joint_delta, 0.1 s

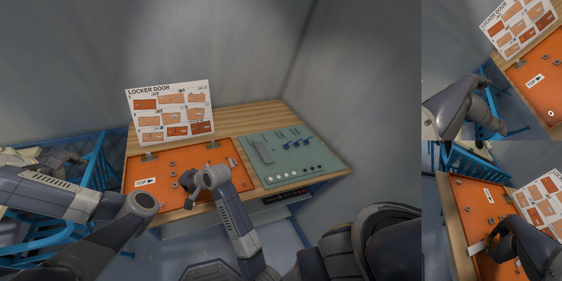R joints -77 15 59 104 5 -78 -28, 417 11 49, 0 0 -100, 72 70 0, 10, tips 15 29 124, 15 63 126, 7 45 62, -10 43 56, -22 41 51. L joints -12 50 55 113 -17 -114 -53, 449 351 222, 0 0 -100, -100 0 0, 96, tips 15 12 123, 21 -106 124, 4 -106 125, -13 -107 122, -28 -104 102. Torso joints 605. Base. Camera 112 -14 667, 67 -13 -73, -19 -98 0

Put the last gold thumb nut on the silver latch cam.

R564479418500516503525490t500514496i503485495m500500500r500500500l501499500 B500500500
